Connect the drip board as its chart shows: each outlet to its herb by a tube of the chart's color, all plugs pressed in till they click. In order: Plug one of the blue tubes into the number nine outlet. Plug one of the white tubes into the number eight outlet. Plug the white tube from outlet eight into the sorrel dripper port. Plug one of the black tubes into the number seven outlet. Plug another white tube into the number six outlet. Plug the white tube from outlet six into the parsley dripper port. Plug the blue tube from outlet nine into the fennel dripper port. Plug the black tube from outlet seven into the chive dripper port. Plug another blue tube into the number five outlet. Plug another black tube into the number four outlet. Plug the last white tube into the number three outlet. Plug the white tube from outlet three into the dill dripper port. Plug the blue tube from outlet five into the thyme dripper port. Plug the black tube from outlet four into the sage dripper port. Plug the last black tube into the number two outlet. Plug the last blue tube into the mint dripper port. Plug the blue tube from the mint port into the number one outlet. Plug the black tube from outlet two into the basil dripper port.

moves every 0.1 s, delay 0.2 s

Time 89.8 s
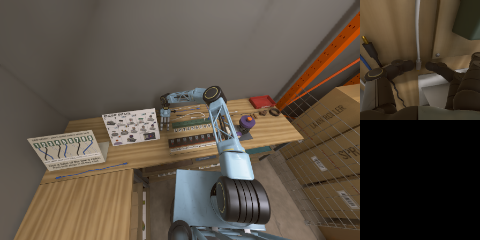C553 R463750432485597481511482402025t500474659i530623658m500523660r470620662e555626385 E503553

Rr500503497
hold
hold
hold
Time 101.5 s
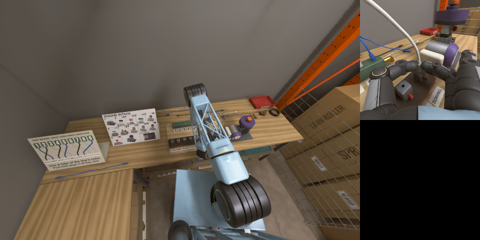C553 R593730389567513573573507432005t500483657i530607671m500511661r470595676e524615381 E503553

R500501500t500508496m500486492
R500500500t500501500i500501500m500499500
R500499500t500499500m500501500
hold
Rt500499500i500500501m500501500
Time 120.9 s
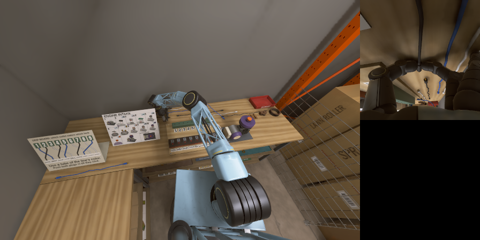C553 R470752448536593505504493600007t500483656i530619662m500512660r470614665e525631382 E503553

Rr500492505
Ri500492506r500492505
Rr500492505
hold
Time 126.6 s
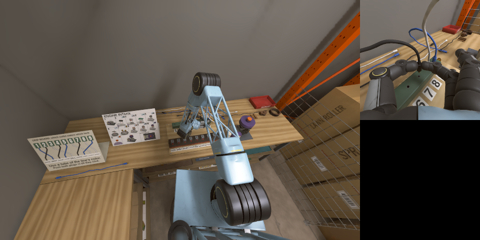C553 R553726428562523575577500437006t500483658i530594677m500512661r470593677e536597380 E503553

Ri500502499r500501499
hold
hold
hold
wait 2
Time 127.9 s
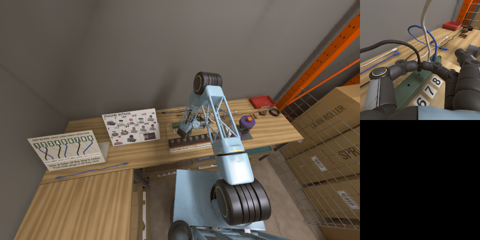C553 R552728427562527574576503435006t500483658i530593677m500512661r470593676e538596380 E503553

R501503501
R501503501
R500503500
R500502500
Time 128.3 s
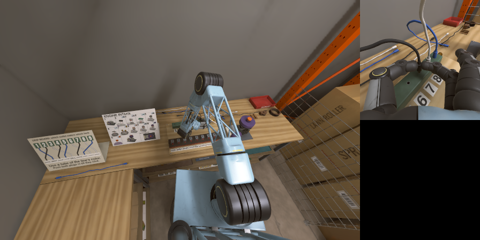C553 R553730427561529574576504435006t500483658i530594677m500512661r470594676e539597381 E503553

hold
hold
R500502500
R500505500
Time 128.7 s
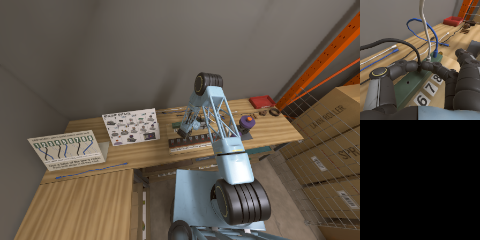C553 R553731428561529574576504435006t500483658i530594677m500512661r470594676e539598381 E503553

R500507500t500508495m500486491
R500508500t500510494m500483489
R500508500t500511494m500481488
R500508500t500513493m500478486
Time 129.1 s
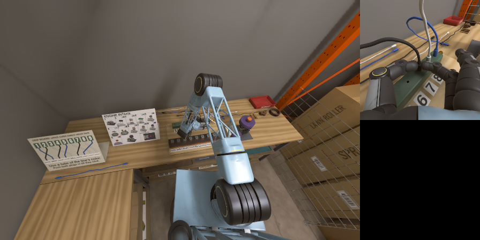C553 R553732428561529574576504435006t500483658i530594677m500512661r470594676e539599381 E503553

R500508500t500514492m500476484
Rt500516490m500474482
R500502499
R500501499
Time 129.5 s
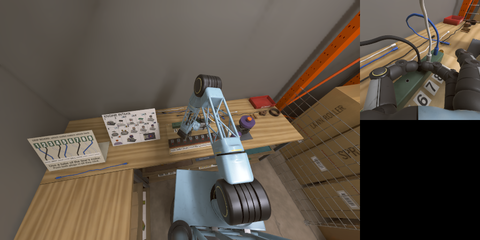C553 R553734428561529574576504435006t500483657i530594677m500512661r470594676e539601382 E503553

hold
hold
R500500500t500508496m500486492
Rt500500499m500499500
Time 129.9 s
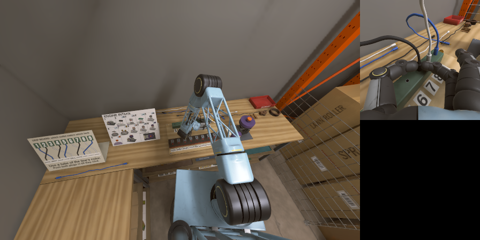C553 R553734428561529574576504435006t500483658i530594677m500512661r470594676e539601382 E503553

Rt500499500m500501500
R500500500t500499500
Rt500499500m500501500
R499499499t500498500
R492496493t500494500i500502499m500505499r500502499
R481493488t500491500i500516492m500510499r500515492
R464490490t500494500i500517491m500508499r500517491
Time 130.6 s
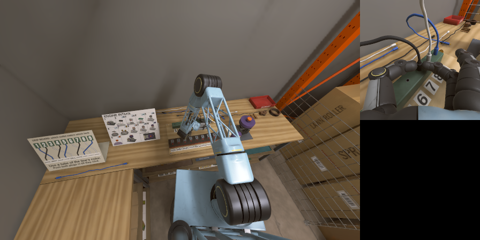C553 R552733427561529574576504435010t500481657i530594677m500514661r470594676e539601381 E503553

R452486494t500498500i500516490r500517490
R455474486i500513491r500515490
R468461473i500513490m500499500r500513490
R483453464i500510492m500499500r500509492
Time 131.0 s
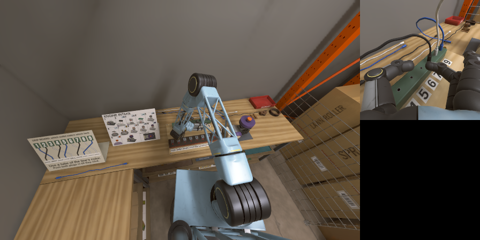C553 R536728423561529574576504435025t500475657i530612667m500523660r470612667e531598379 E503553

R495450463
R515451468i500503497r500503498
R535453474
R548457480
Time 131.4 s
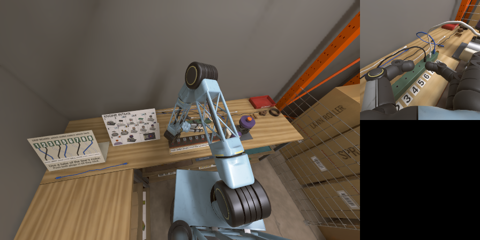C553 R530707408560530574577504436023t500475657i530623658m500522660r470623658e527581373 E503553

R554461485i500503497
R557466490i500504496
R560470496
R562475502i500505496e543470480
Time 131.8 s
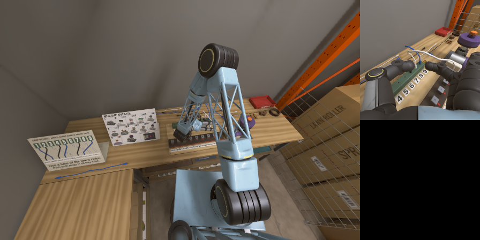C553 R550689400560530574577504436023t500475658i530621660m500522660r470625657e539560365 E503553

R563480508499501499500
R563485515492499495500i500503497
R562490519484496491500
R558494521477493487500
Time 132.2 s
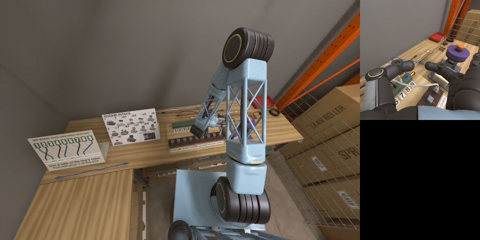C553 R577679402561530573576502436023t500475658i530625657m500522660r470624657e557546356 E503553

R554496523472490485500
R547497522470488485500
R542498520470488486500
R538499519471487488500
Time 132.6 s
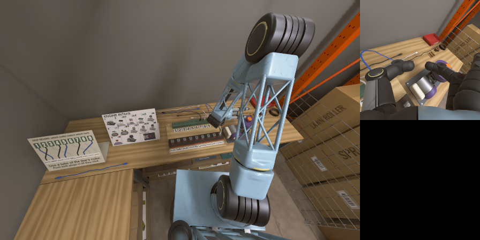C553 R602677412560542568580465451023t500475658i530625656m500522660r470624657e569535344 E503553

R535499520472486489500
R532500519474486490500
R529501520475485490500
R527503521475484491500
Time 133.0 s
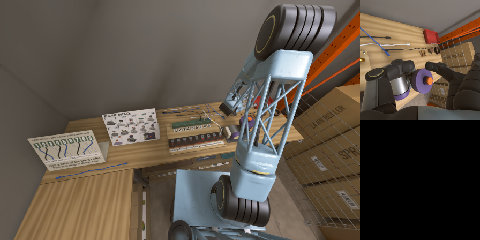C553 R619678420557558558576436489023t500475658i530625656m500522660r470624657e570530338 E503553

R526504521476484492500
R524505520478484493500
R521506519480485494500
R518506519482486495500
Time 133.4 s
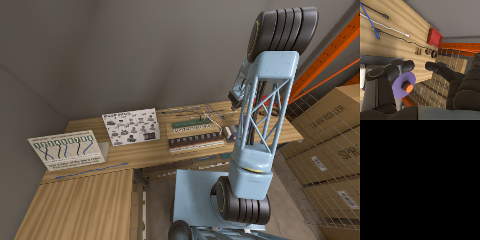C553 R630680429553570548564430532023t500475658i530625656m500522660r470624657e565532341 E503553

R514505518485487495500
R513505519486487496500
R515508522484484496500
R518512527481481495500
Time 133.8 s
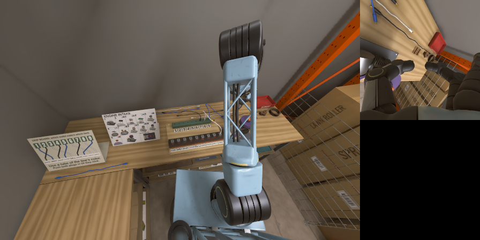C553 R638683437548578540549438561023t500475658i530625656m500522660r470624657e550542352 E503553

R520516532478478496500
R520518536477476497500e520543529
R519522537478476498500
R518526537481477499500
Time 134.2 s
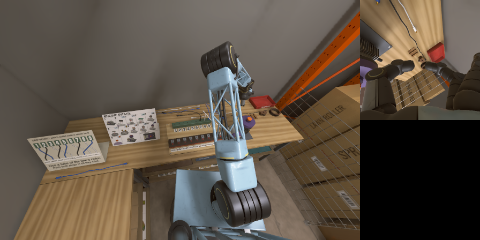C553 R646688449542586528523460589023t500475658i530625656m500522660r470624657e542561366 E503553

R513537532484478500500
R510548525486481501500
R506557515492487501500
R502560507498495501500e514542511
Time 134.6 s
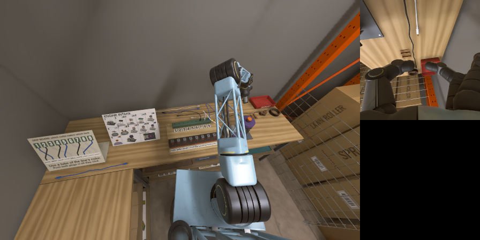C553 R652703464536592515489488599023t500475658i530625656m500522660r470624657e556582377 E503553

R500553501501499500500
R499544500
R500533500
R500524499
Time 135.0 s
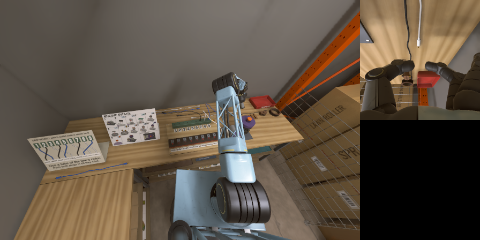C553 R653727466534593512482494598023t500475658i530625656m500522660r470624657e564601382 E503553

R499514500
hold
hold
hold
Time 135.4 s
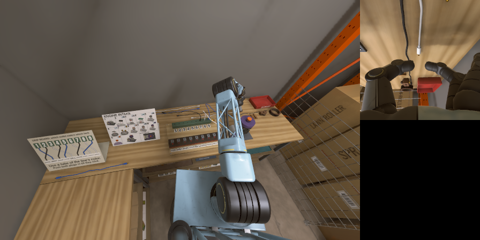C553 R653736466534593513482493598023t500475658i530625656m500522660r470624657e565609384 E503553

R500500500
R501504500
R501516501
R502527501500501500500
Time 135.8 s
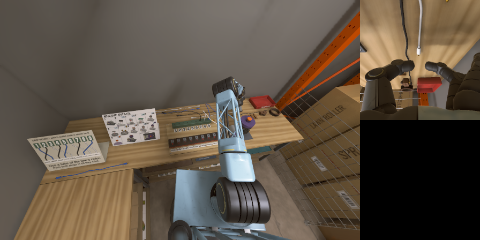C553 R653736466534593513482493598023t500475658i530625656m500522660r470624657e566609384 E503553

R502532501
R501529501e503524501
R500522500e502517500
R500514499e503511501
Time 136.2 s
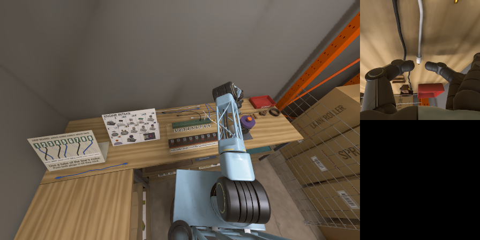C553 R654747467534593512483494598023t500475658i530625656m500522660r470624657e568617384 E503553

R500506500e500505500
Re499502500
R500502500t500501501
hold
